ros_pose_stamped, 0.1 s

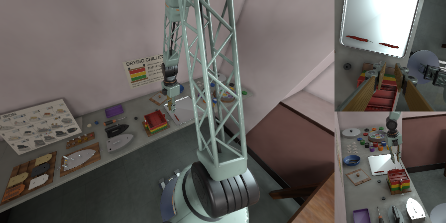R 585 -147 156, -11 -1 -99, -99 -7 11, 28. Base. Head -28 49. Camera 49 174 838, 58 -31 -75, -47 -88 0
pose: {position: {x: 0.5852, y: -0.1470, z: 0.1565}, orientation: {x: 0.732, y: -0.679, z: -0.039, w: 0.041}}
gripper: {position: 0.0278}
base: {forward: 0.0000, left: 0.0000, turn_left: 0.000}
head: {pan: -0.485, tilt: 0.850}

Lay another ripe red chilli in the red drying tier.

pose: {position: {x: 0.5825, y: -0.1647, z: 0.1454}, orientation: {x: 0.598, y: -0.800, z: -0.035, w: 0.026}}
head: {pan: -0.482, tilt: 0.848}
